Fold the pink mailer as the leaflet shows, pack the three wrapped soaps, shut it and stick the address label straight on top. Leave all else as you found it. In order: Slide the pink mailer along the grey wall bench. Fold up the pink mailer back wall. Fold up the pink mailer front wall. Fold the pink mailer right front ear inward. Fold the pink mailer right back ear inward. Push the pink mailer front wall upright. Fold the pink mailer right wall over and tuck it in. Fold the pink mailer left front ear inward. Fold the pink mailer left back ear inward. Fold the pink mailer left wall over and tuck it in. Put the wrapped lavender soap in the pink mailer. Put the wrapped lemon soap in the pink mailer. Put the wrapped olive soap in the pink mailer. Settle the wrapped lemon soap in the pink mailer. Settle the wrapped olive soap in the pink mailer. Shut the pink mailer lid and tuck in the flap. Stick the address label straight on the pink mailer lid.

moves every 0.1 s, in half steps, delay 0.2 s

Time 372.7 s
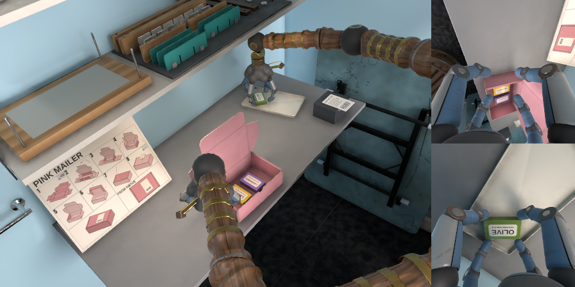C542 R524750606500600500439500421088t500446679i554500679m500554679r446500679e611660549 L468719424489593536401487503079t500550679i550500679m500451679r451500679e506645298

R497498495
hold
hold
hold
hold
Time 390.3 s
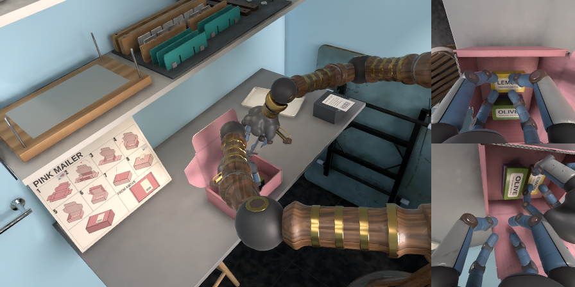C542 R503722490454588513411455493041t500470679i530500679m503532679r470500679e617687541 L491748457500600500400500502041t500530679i529500679m499470679r470500679e505652356

R566502458m498500500e521518497
R562504456e518518495 Lt500502502
R552506462m500499500e513514495 Li503499502m500497502
R529502479m501498500 Lr497499502
hold
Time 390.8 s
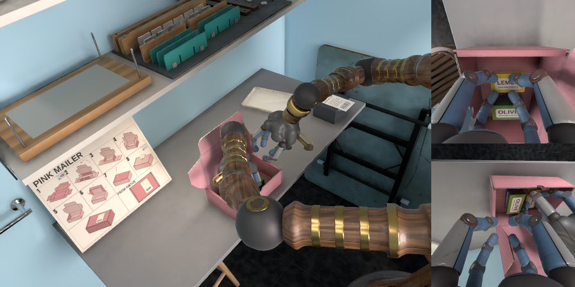C542 R520722479453588513412454493041t500470679i530500679m499532679r470500679e624691540 L491748457500600500400500502041t500530679i530500679m499469679r469499679e505652356

Lr498500501
R499500498 Lr499500501
Lt500503501m500498501
Lr499501501
R502498499
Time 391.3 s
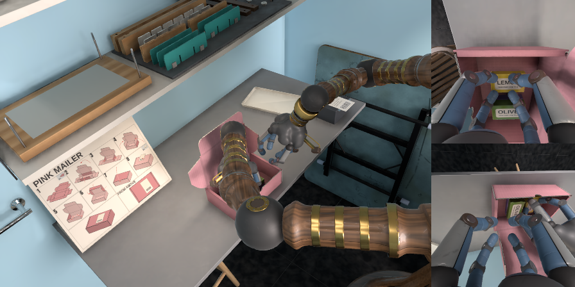C542 R523723478454588513411455493040t500470679i530500679m500530679r470500679e624691540 L491748457500600500400500502041t500530679i530500679m500469679r469499679e505652356

Li503499501r499501501
Lm500499502
Lt500502500m500499501r500501500
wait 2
L502506495
L503496494t500501501
L509462488t500500501
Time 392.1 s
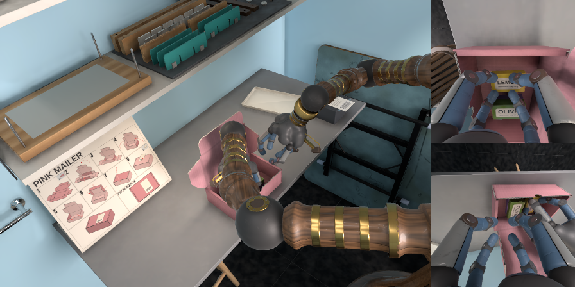C542 R523723478454588513411455493040t500470679i530500679m500530679r470500679e624691540 L491748457500600500400500502041t500531679i530500679m500470679r469500679e505652356

L514422480t500499500r501500500e490460478
L506408474505500502500t500498499i499500499m500501499e487452457
L489422465514500504500i498501499e486464439
R492502486498502488500 L464446456522502506500
R477506472492504473500e417472491 L441466448529504507500
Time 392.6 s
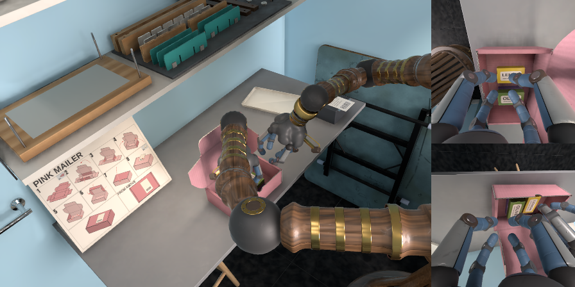C542 R523723478454588513411454493040t500470679i530500679m500530679r470500679e624691540 L492731452498600505400498502041t500530679i531499679m500470679r470500679e502643345

R469510460489504465500e396438499 L426478443534504508500i499500500
R469508460491504464500e397418501 L425480444537504509500
R473506465489504465500e408436487 L430478445537504509500
R474508466488502466500e417452478 L431476447534504508500
R469518478491502471500e428456478 L423484454525502507500
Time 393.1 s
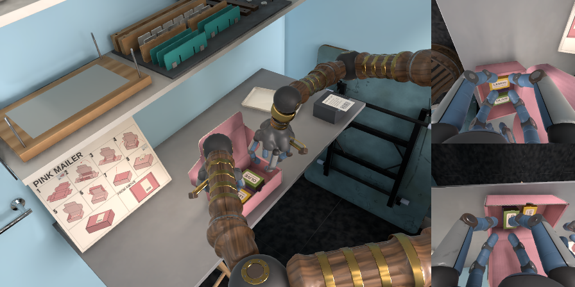C542 R516725469483598506402483499040t500470679i530500679m500530679r470500679e600677538 L472724439491593535401489504040t500530679i530500679m500470679r470500679e503647313

R462532494493502479500e445474476 L412492462514500504500
R460556511496502489500e471506477 L409498480505500502500
R464574522e489528481 L409500498
R479562519e500526488 L427498530
R493534508 L450498558
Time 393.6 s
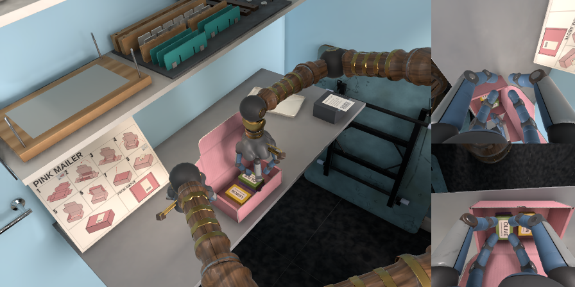C542 R507737468501600500400501502040t500470679i530500679m500530679r470500679e588673533 L448722432490588547401486504040t500530679i530500679m500470679r470500679e505652306

R502518503 L496496574
R503516501 L541498573e492498559
R503512501 L544498549
R502512499500500500500 L520498519
Rt500499500m499500500
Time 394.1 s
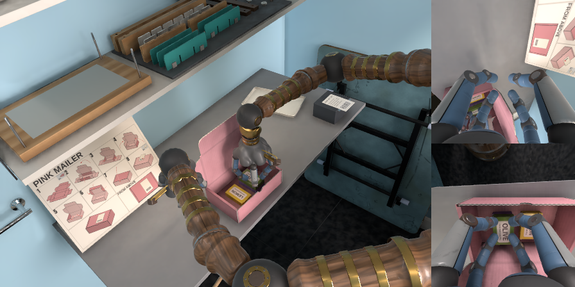C542 R505742470500600500400500501039t500471679i530500679m501530679r470500679e589676532 L448721448489588546401486504040t500530679i530500679m500470679r470500679e503652322

hold
Rt500499500i500501500
hold
Rm499501501
Rt500499501m499502501
Ri501501501 L502498499
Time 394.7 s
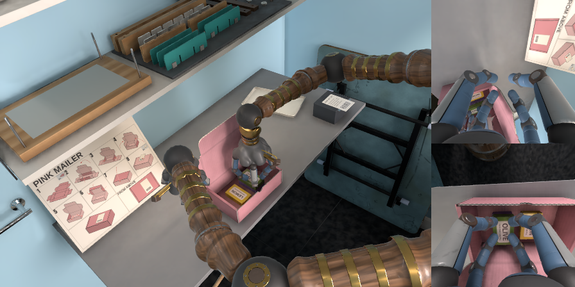C542 R505743470500600500400500502039t500471678i529500678m501529678r471500678e589676532 L448721448489588546401486503040t500530679i530500679m500470679r470500679e503652322

Rm498502501r499500501
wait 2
Ri502500501 L526498481
Rt500498501m498503501 L553498463
Rr499501501 L562498458e506498446
L560500468e506496458
Rr498501501 L559498487
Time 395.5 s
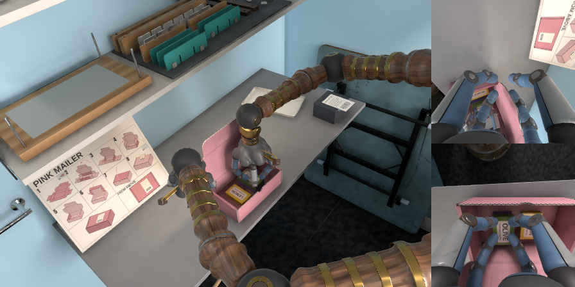C542 R505743470500600500400500502039t500471678i529500678m500529678r471500679e589676532 L456721442488588546401485503040t500530679i530500679m500470679r470502679e504651312

L558498504r501496499
Rt500498502i503500502 L555498524
Rm499503502 L550498541r497494500
L538498552r496493501e492496546
Rm500503501 L521500554r495493502
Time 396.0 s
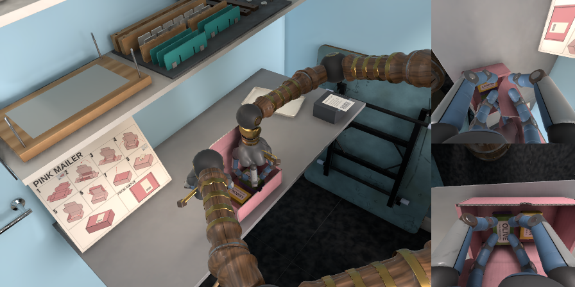C542 R505742470500600500400500502039t500471679i529500679m499530679r470500679e589676532 L470721444489588547401486502041t500530679i530500679m500470679r474503677e504652310

Rt500497501 L507498553
Ri504500501 L499500551r495497502
Rm501502501 L490500547
R503512498 L487498542r496501501
Rt500497501 L491498525
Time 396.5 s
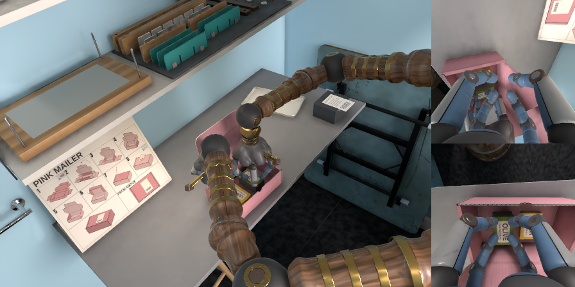C542 R505742470500600500400500502039t500471679i529500679m499530679r470500679e588676532 L471721458489588546401486503041t500530679i530500679m500470679r471496679e503651324

L499498503r497503501
Ri504500502m501502502 L516498471r498503501e500494472
Rr498500502 L529500445
Rt500497502 L535500432r500503500
L539502430
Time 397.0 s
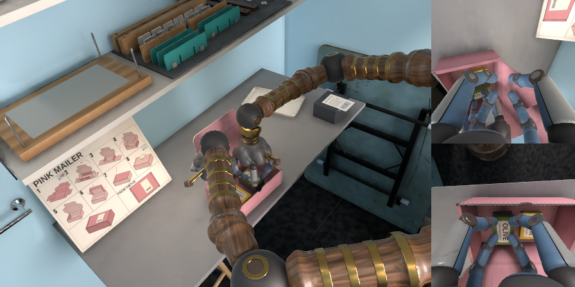C542 R505742470500600500400500502040t500470679i530500679m500530679r471500679e589676532 L473721456488588546401485503040t500530679i530500679m500470679r468499680e503650321

Ri503500501m501503501r498500501 L541504434r501501499
Rt500497501 L539506439r502500499
L524504461e507500468
Rr497500501
hold
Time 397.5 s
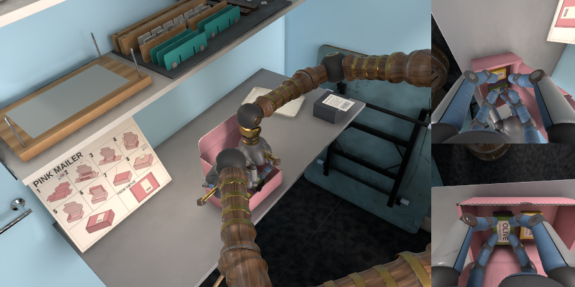C542 R505742470500600500400500502040t500470679i530500679m500530679r471500679e589676532 L482722440488588547401485503040t500530679i530500679m500470679r469500679e506652304

hold
hold
Rm502503501
Ri502500501 L501498497
hold
hold
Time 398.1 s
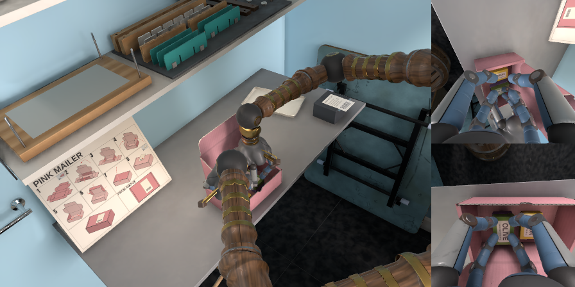C542 R505742470500600500400500502040t500470679i530500679m500530679r471500679e589676532 L482722440489588546401486503040t500530679i530500679m500470679r469500679e506651304

hold
R503500498 L507486501503488496500t500505500i505500500m500496500r496500500
R506484494 L510472501505476493500
R519454480i501500501r497499501 L514466501506472490500m500496500
R537426468t500498500i501500500m499501500r498500500e492474507 L515466503506470490500
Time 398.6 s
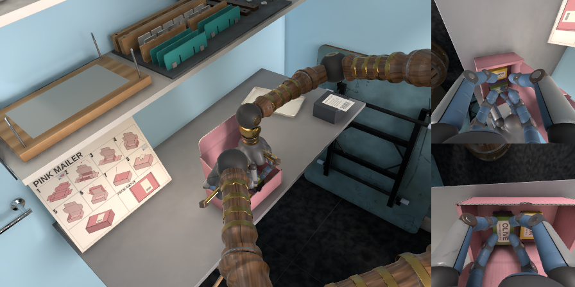C542 R505741470500600500400500502044t500468680i532500680m501532680r469500680e589676532 L483720440487587547401489494047t500533679i533500679m500467679r467500679e506651303

R557426470501498502500t500494499i506500499m499506499r493500499e506474515 L517466502507470492500
R572438485499496503500t500489499i512500499m499512499r489500499e520460528 L515466503505472493500
R576454512497492504500t500485499i516500499m499516499r484500499e547448547 L515466503506472490500
R573464544497488506500t500484500i518500500m499518500r483500500e573460553 L515468506506472490500
R568470567496486509500t500484500i517500500m500517500r483500500e602484555 L515468506506472490500
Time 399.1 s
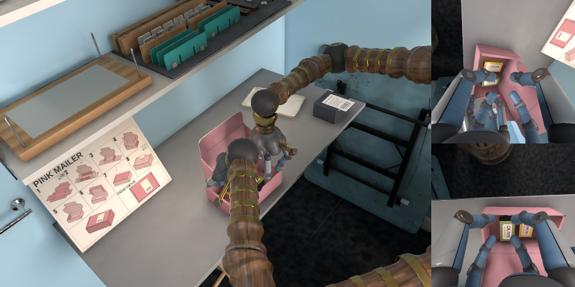C542 R520725466497600500400497498067t500456679i542500679m500543679r458500679e595666540 L486710441482586548406499467050t500534679i535500679m500465679r466501679e506650303

R564474581496482509500i512500500e618496551 L515468506505472493500
R559476584495480512500m500506500e624498541 L513468502505472493500
R551480579496480514500e627498534 L513466502506472490500
R534486568495476516500r499500500 L514466501506472490500
R513492559495474516500 L514468501506472490500e495490516
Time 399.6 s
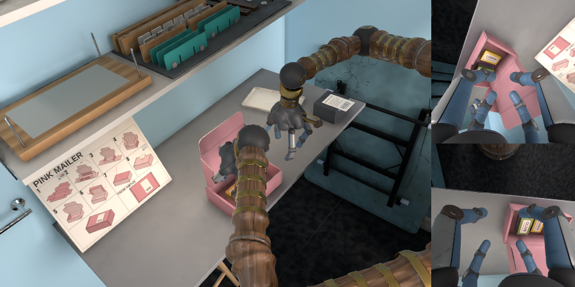C542 R536718486486599495403485482099t500440679i560500679m500559679r441500679e628663553 L489701442477585546419509443050t500534679i535500679m500465679r466501679e505649305

R497500552495472519500e572540494 L513468502506470490500
R488504548496470521500e565548489 L510468506506470490500
R486506545496470521500 L505462534507470492500
R486504545496470521500 L499456560507470492500
R487504546494470522500 L497456573506468490500
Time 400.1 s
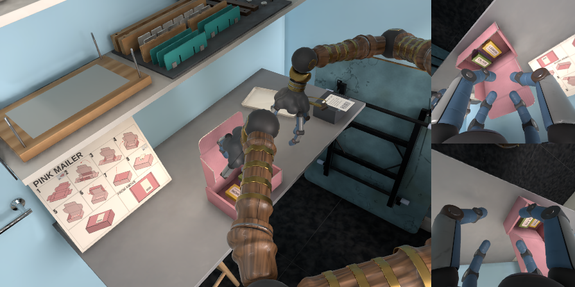C542 R535718501471594484416467458099t500440679i560500679m500559679r441500679e650672552 L492692446472585544439520423050t500534679i535500679m500465679r466501679e503646312

R485504547494470522500 L497456575506468490500e491476594
R485504547495470524500 L496454574506468490500e496474594
R485504543495470524500 L496454571507468492500e500472594
R478506538494470522500 L496462574507468492500e506478596
R470508533496470521500 L493474577507470492500e510488595
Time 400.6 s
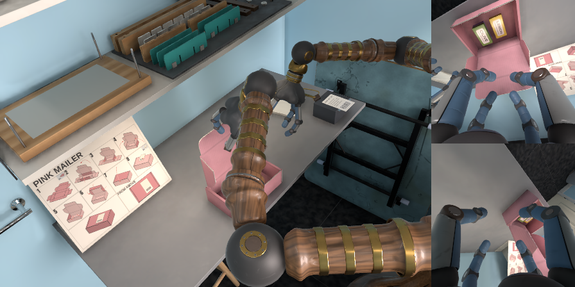C542 R530719514459586468440449439099t500440679i560500679m500559679r441500679e660679548 L490680467468586539468529410050t500534679i535500679m500465679r466501679e501640337

R457514526496470521500 L492494585507472492500e515498597
R445518517494472522500 L492510580508474493500e519508590
R442516514495472524500 L495508549505484497500e514506557
R442518512495470524500 L500504512e506504522
R441516510497470523500 L502498495e501504502
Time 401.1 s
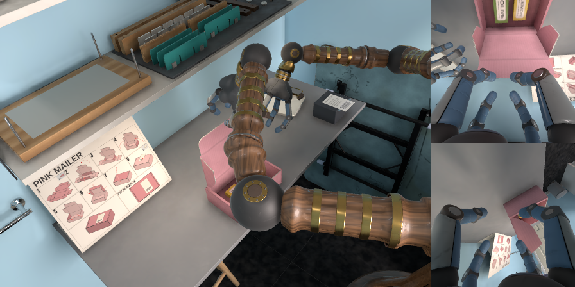C542 R517723521455574451471435429099t500440679i560500679m500559679r441500679e652686545 L488679487466587535493535406050t500534679i535500679m500465679r466500679e505638360

R440516508497472523500 Le500498500
R440518511496472521500
R440518511496472521500e409504485
R435514498496476518500e408492483
R433514478498484513500e410492482
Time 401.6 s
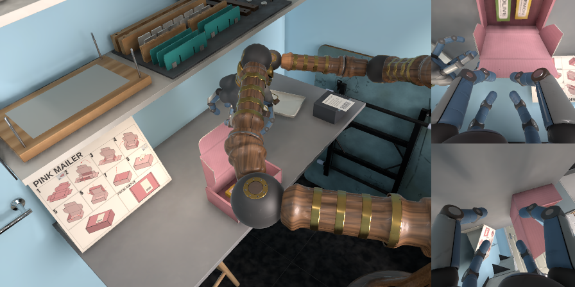C542 R500728524458562434506429430099t500440679i560500679m500559679r441500679e631690542 L488679487465587536492535407050t500534679i535500679m500465679r466500679e505637359

R427510456499492507500e418494480
R423506440500498504500e420496476
R420506430e424494474
R426506434
R455502457
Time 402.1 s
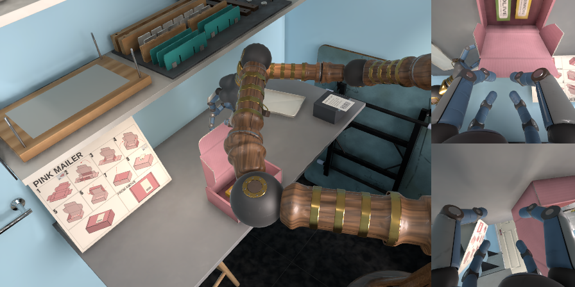C542 R479731513460558429517428432099t500440679i560500679m500559679r441500679e610688537 L488679487465587536492535407050t500534679i535500679m500465679r466500679e505637359

hold
hold
R504496500
hold
hold
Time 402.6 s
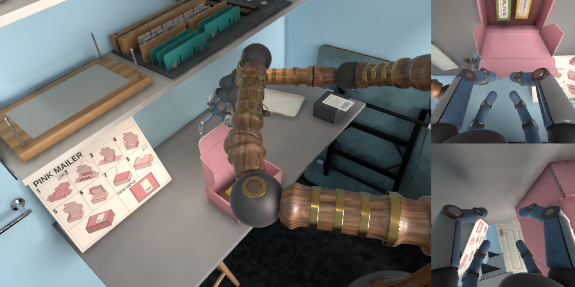C542 R474732508459558430516429432099t500440679i560500679m500559679r441500679e605688535 L488679487465587536492535407050t500534679i535500679m500465679r466500679e505637359

L499498494
R502496495 L499498494
hold
hold
hold
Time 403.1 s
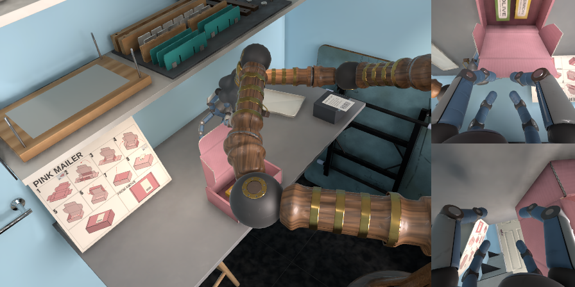C542 R473731507459558430516429432099t500440679i560500679m500559679r441500679e605688535 L488679487465587536492535407050t500534679i535500679m500465679r466500679e505637359

hold
Rt500494500i506500500m500506500r494500500
Rt500489500i511500500m500512500r488500500
Rt500485500i516500500m500516500r484500500
Rt500483500i517500500m500517500r483500500
Rt500483500i518500500m500518500r482500500
Rt500483500i518500500m500518500r482500500
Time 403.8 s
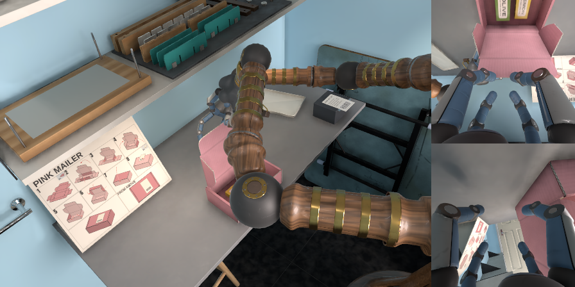C542 R473731507459558430516429432126t500427679i573500679m500573679r427500679e605688535 L488679487465587536492535407050t500534679i535500679m500465679r466500679e505637359

Rt500484500i518500500m500518500r482500500
Rt500484500i517500500m500518500r483500500
Rt500484500i517500500m500517500r483500500
hold
Rt500497500
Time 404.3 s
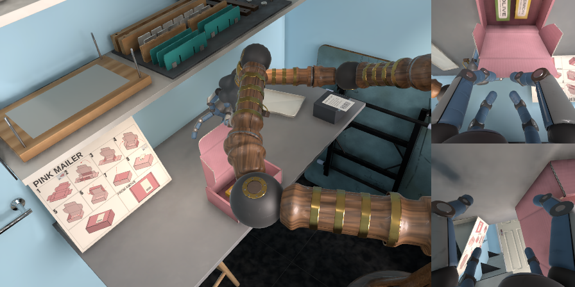C542 R473731507459558430516429432184t500398679i602500679m500602679r398500679e605688535 L488679487465587536492535407050t500534679i535500679m500465679r466500679e505637359

Rt500498500r499500500
Rt500499500
R503498496 L503514496
R506498494 L506546494500502500500
R509498492 L506556494t500495500i494500500m500505500r505500500
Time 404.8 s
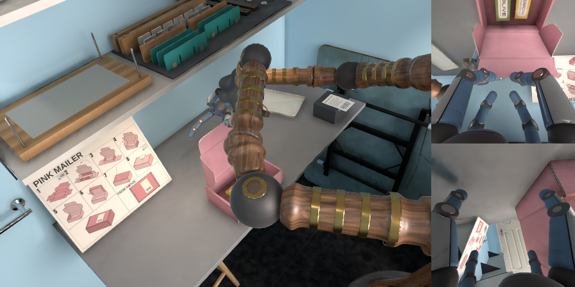C542 R473731507459558430516429432195t500390679i610500679m500610679r390500679e605688535 L488679487465587536492535407050t500534679i535500679m500465679r466500679e505638359

R510496490 L506532494t500490500i489500500m500511500r511500500
R508496491 L506506494t500496498i492500497m500507497r507499497
L506498494t500499500i498500499m500501499r501499499
L505498493t500497500i497500500m500503500r503500500
L505498493t500492497i489500495m500511496r511500496
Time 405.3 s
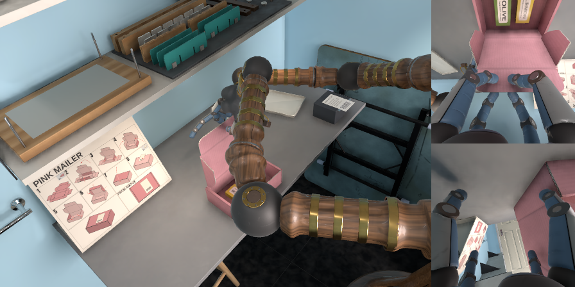C542 R475731506459558430516429431195t500390679i609499679m500610679r390500679e607689535 L489688486465587536491535407034t500528678i526500678m500474677r474500677e505643358

Ri501501499 L505498493t500500501i500500501m500499501r499500501
L506498494t500501501i502500501m500498501r498500501
L506498494t500497499i496500498m500505498r505500498
R503498498 L507500492t500500501i501500501m500499501r499500501
Ri501501499 L508500491t500495501i496500502m500503502r504500502
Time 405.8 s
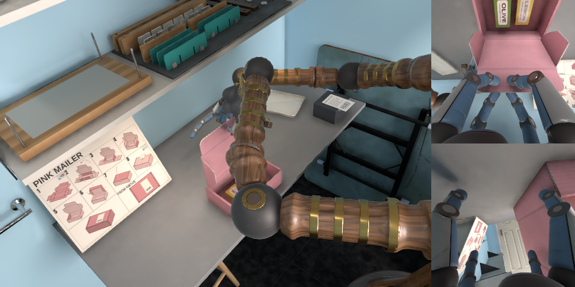C542 R475731506459558430516429432195t500390679i609500679m500610679r390500679e607689535 L490688485465587536491535407031t500525678i524500678m500475678r475500678e505643357

L508500491t500491501i493500502m500507502r507500502
L507500492t500490500i491500500m500510500r510500500
L507500492t500491496i487500493m500513493r514500493
Ri501500500 L508500491t500485490i477500484m500523484r524500484
L508500489t500482487i472499480m501528480r528501480
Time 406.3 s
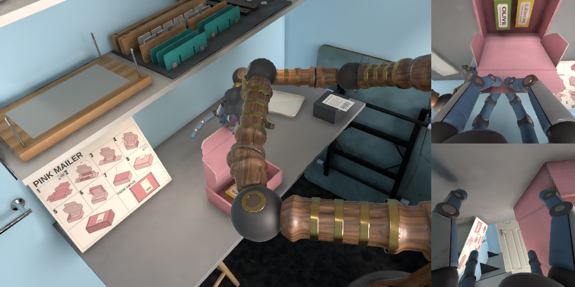C542 R475731506459558430516429432195t500390679i609500678m500610679r390500679e607690535 L491689484465587536491535407012t500515679i516500679m499483679r483500679e504644355

L508502489506500506500t500483488i473497482
L512506484516500516500
L517510481524500523500m502525483r525502482
L516514480528500525500r526503482
Ri503501500 L514518483529500527500t500484489i475496482e501546453
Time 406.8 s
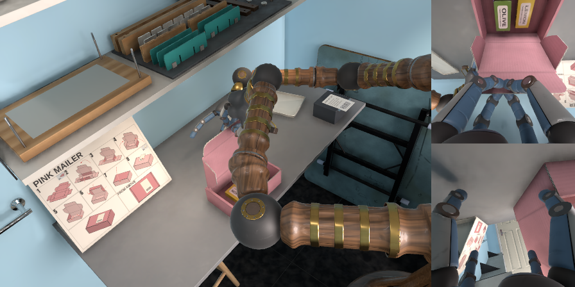C542 R475731506459558430516429432195t500390679i609500679m500610679r390500679e607690535 L493690481460581542489541409004t500511676i512502676m498487676r487499676e503649348

L513522486527498528500m503525482
Ri503502499 L513526486526498526500i475496482
Ri504502498 L511530487528500525500m503525483r526504482
L511532487528500525500t500484489i475496483r525504482
L510534490525500525500i474499482r524504483
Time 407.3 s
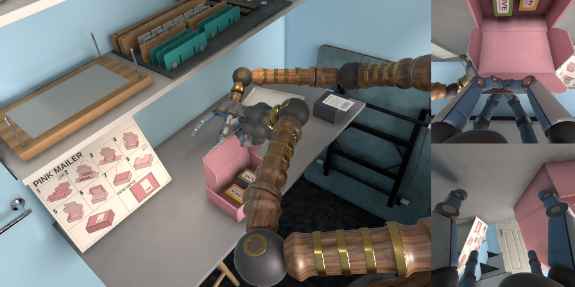C542 R475731506459558430516429432195t500390679i608500680m500610679r390500679e607689535 L497693478443557559477558422003t500511675i511501676m499488675r488499676e505663336

L508536491523500524500e524570473
Ri504502498 L508538491522500522500t500483489i475499482m503523485e525566475
L508538491520500519500e527564478
Ri505502498 L507536492516500516500t500483488i475499481r523504484e526558481
L504534495511500512500e522544490
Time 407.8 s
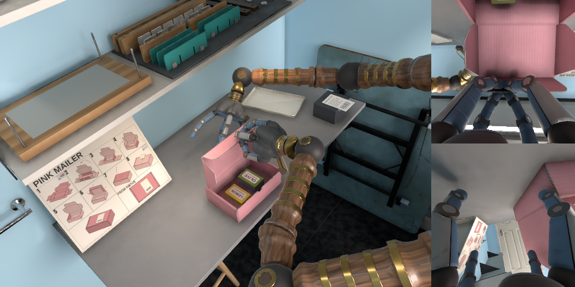C542 R475731506459558430516429432195t500390679i609500679m500610679r390500679e607689535 L498700476433528569463568437003t500511676i510501676m499488675r488499676e511681329

Ri505502498 L496532505506500506500
L492528509
Lt500483489m502526482r526502481
Ri506502498
hold
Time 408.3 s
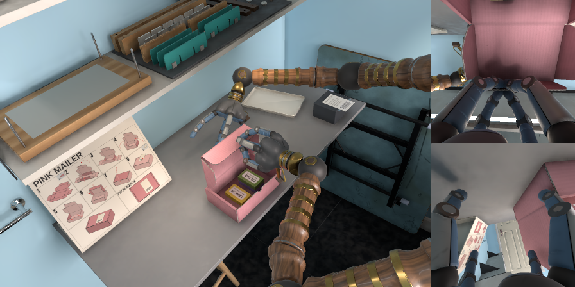C542 R475731506459558430517429431195t500390679i609500679m500610679r390500679e607689535 L498704477432515571456570443005t500512676i511502676m497488676r487498676e515688327

hold
R502492487504492507500 Lt500484489i477498483m503524484r525502483
R504486479507484512500 L501514497t500493495i488498492m503513492r514502492
R505488481506486510500i506502497 L503516496t500505500i505498500m503497500r497502500
R504492486504490507500 L503518494t500507502i509498503m503493503r493503503
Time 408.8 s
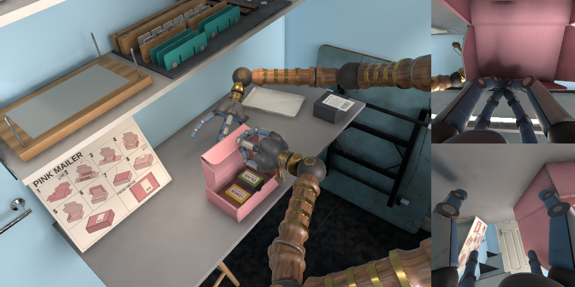C542 R475730505460558429522431431195t500390679i609500679m500610679r390500679e606689535 L498705477432515571456570443005t500512677i511502676m497488676r487497676e515688327

R504492486504490507500 L508516491t500513502i515497503m503488503r488503503
R506490485505490509500m502502499 L513514486495500496500t500508502i511498503m504492503r492504502
R509488483508490509500i505501498m503502498 L517514481494500494500t500508501i509500501m504488502r488504501
R510488481509488511500m504503498e497492502 L520516478492500493500t500502500i502500500m504492501r492505501
R509488479510486510500m504504498 L522520474491500492500t500505500i505500500m504489501r489505501
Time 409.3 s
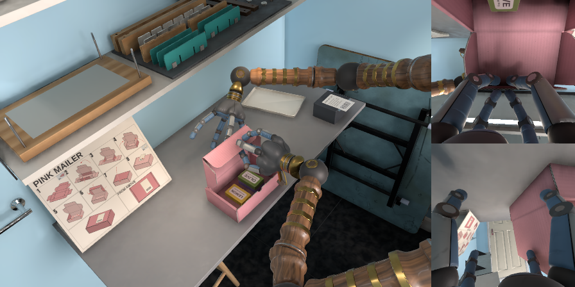C542 R476728502462559428534437431195t500390679i611501678m498607680r390500679e606689535 L500708475432518571458570442029t500525679i525500679m498476679r476498679e515689325

R509490479511486512500i504501499m505506498 L525524472491500492500t500502500i502500500m504493500r494504500
R511490475515484514500i503501499 L526528469491498492500t500506500i506500500m504492500r492504500e499500489
R513490474517482514500m505507498 L528532468490498490500t500503500i504500500m504496499r496504499e499498489
R513490474519482513500i501501500 L527534471489500488500t500506500i506500500m503494499r494504499e500500488
R512490473520484514500i500501500m505506498 L525536472489500488500e501500490
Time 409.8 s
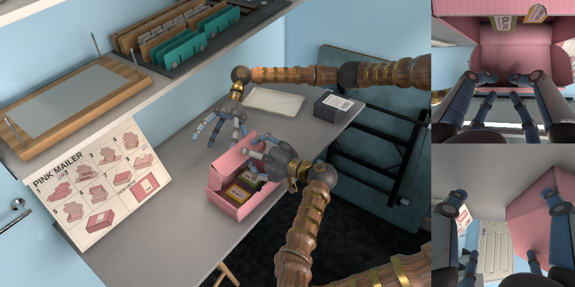C542 R478726497465563430549449429195t500390679i613500678m498607679r390500679e607688536 L507714467434528569463568437049t500531679i531500679m500463679r463500679e516690321

R514492472520486514500 L525540472487500489500t500506500i506500500m502494500r493503501
R513494474520486512500i498501501m505505498 L522542474488500491500i505500500m501495501
R513498474522486511500i498500501m504505498 L520542478490500490500t500503500m500496501
R511498475520488512500i498500501m503504498 L516540480489498488500
R507498484513494507500 L508526486m499499501r497502502
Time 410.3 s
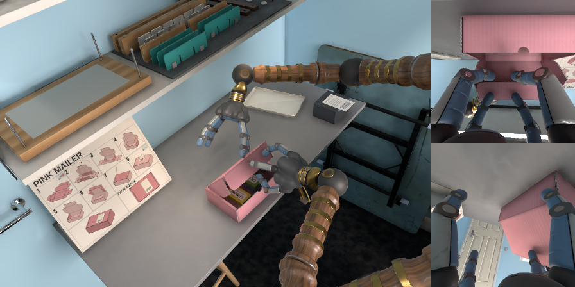C542 R481724491466571438563468429195t500390679i612501678m501611678r390500679e609686538 L514723460437540566468565431062t500539679i538500679m502457678r458501678e517691318

Ri499499501m501502499 L500512496m499500501r498501502
Ri499499500 Lm499501501r499501502
Ri499500500 Lm499502501r500500501
Rm500501500 Lm499502500r501500501
R503498496501498502500m499500500 L499504498m498503500r502499500
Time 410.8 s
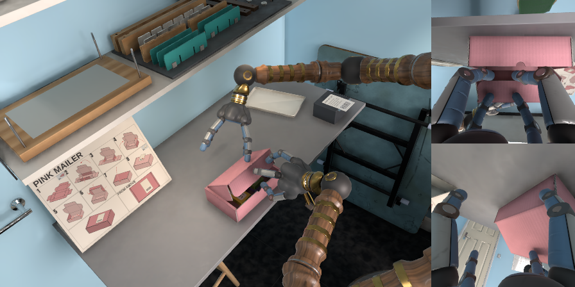C542 R482725489466574442567476430195t500390679i610499679m502612678r390500679e609685539 L516728458438545564471563428063t500539679i539500679m501456679r457502679e518692318

R503500489509494504500e493488504 L502518495494500494500m498503500
R504502482517492506500i499502500e490480506 L507534492491500492500m499503500r503499500e496496505
R506502478522492506500m501500500 L510542490491500492500e500498504
R508504477522492506500 L510544490491500492500r502499500
R509504479522494506500i500502500m500499501 L508540491
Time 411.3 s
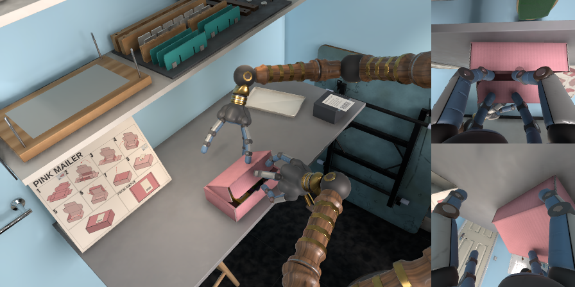C542 R482725487466578447571484431195t500390679i610499679m501611678r390500679e608682540 L517732457439549563473562426059t500539679i539500679m499460679r459501679e518692318

R509506479521494504500 L507534492r501499500
R507508480521496504500 L505522493
R507510480524498505500m500499500 L506510490r500499500
R507510480524498505500i501502500 L518496479496500497500m500498500
R507510480522498506500 L529484470494500494500r499500500
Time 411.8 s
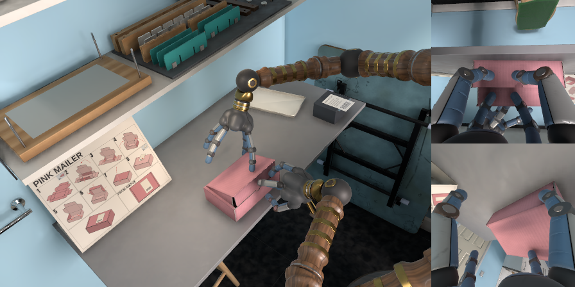C542 R484727483465586462575501434195t500390679i609500679m500610679r390500679e607678541 L519741455441553561475560424058t500540679i539500679m500462679r461500679e519695316

R505508481522500506500 L524478468493500492500e490482490
R503510485522502506500 L510480474492500493500e486476492
R501510490516502507500i500501500 L504482475493500495500e488478491
R502508495509502508500 L504484475494500494500
Rm500499500 L504482475493500492500
